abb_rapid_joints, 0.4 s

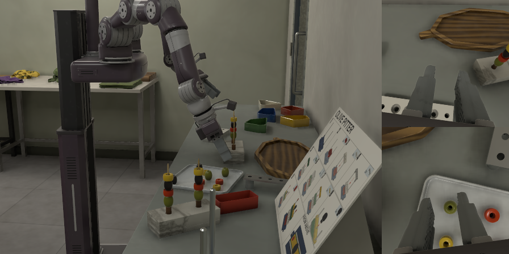R joints 53 63 16 77 73 24 58, 435 -546 936, 47 1 -88, 1 -100 -1, 32. L joints -46 12 71 83 25 -43 173, 428 -105 1050, 74 -35 -57, -44 -90 -1, 28. Torso joints 872. Base. Camera 310 -1877 1347, 1 97 -24, 100 -1 0
T_ROB_R: MoveAbsJ [53.0,62.5,15.5,77.5,73.1,23.5,58.2], vmax, fine, tool0;
T_ROB_R: g_MoveTo 31.7;
T_ROB_L: MoveAbsJ [-46.4,12.4,71.3,83.0,25.2,-42.9,172.7], vmax, fine, tool0;
T_ROB_L: g_MoveTo 27.7;
Set_torso [871.9];
Set_base [0.0,0.0,0.0];

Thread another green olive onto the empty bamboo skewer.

T_ROB_R: MoveAbsJ [53.0,64.6,15.8,75.4,74.0,23.0,57.5], vmax, fine, tool0;
T_ROB_L: MoveAbsJ [-46.4,12.4,71.2,83.0,25.3,-42.9,172.6], vmax, fine, tool0;
Set_base [0.1,0.0,0.0];
